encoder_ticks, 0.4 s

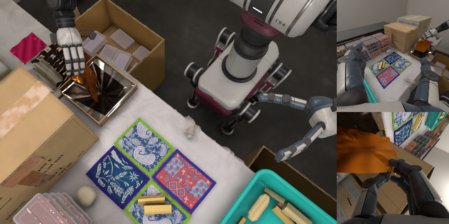R joints 134 26 -16 73 -112 57 30, 709 -385 217, 55 59 -59, 0 71 70, 0, tips 0 -8 147, 23 0 145, 0 9 149, -23 -1 145. L joints 166 87 41 131 98 24 -90, 539 236 442, 73 -65 -22, -68 -73 -11, 126, tips 0 76 145, 23 -74 147, 0 -74 147, -23 -74 147. Torso joints 175. Camera 836 157 995, -27 -22 -94, -65 76 1
3570,2340,1866,2883,770,2699,2385,0,0,-8,147,23,0,145,0,9,149,-23,-1,145,3942,3032,2510,3539,3168,2324,1022,126,0,76,145,23,-74,147,0,-74,147,-23,-74,147,175

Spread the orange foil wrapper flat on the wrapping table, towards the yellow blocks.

3638,2330,1845,2945,757,2698,2386,0,0,3,142,23,-1,145,0,0,146,-23,-1,145,3942,3033,2518,3540,3167,2328,1025,126,0,76,145,23,-74,147,0,-74,147,-23,-74,147,174
